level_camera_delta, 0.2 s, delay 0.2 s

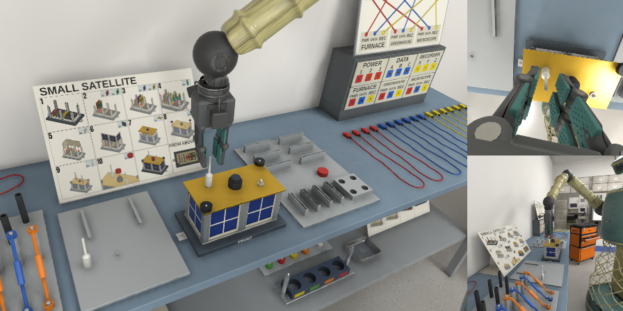R -8 500 711, 1 100 0, 94 -1 34, 26. Camera 1518, 5 57 82, 100 -9 0

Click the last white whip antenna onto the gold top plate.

R445469465500491500506
